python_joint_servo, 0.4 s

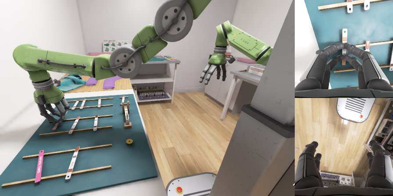R joints -26 -46 74 87 114 156 33, 332 -70 136, 0 0 -100, -28 96 0, 126, tips 18 -74 147, 18 74 147, -18 74 147, -18 -74 147. L joints 79 37 1 59 148 118 145, 222 724 40, 14 -2 -99, -13 -99 0, 0, tips 18 6 147, 18 -6 147, -18 -6 147, -18 8 147. Torso joints 750. Base. Camera -317 451 370, 88 -18 -44, -19 -98 2
right.servo_j([-0.460, -0.802, 1.296, 1.524, 1.981, 2.717, 0.584])
right.gripper.move(0.126)
right.move_thumb(0.018, -0.074, 0.147)
right.move_index(0.018, 0.074, 0.147)
right.move_middle(-0.018, 0.074, 0.147)
right.move_ring(-0.018, -0.074, 0.147)
left.servo_j([1.373, 0.641, 0.022, 1.024, 2.589, 2.060, 2.532])
left.gripper.move(0.000)
left.move_thumb(0.018, 0.006, 0.147)
left.move_index(0.018, -0.006, 0.147)
left.move_middle(-0.018, -0.006, 0.147)
left.move_ring(-0.018, 0.008, 0.147)
torso.move(0.750)
base.move(0.000, 0.000, 0.000)

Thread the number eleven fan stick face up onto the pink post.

left.servo_j([1.356, 0.438, 0.178, 1.220, 2.391, 2.366, 2.067])
left.move_thumb(0.018, -0.007, 0.141)
left.move_index(0.018, 0.012, 0.137)
left.move_middle(-0.018, 0.014, 0.137)
left.move_ring(-0.018, -0.011, 0.138)
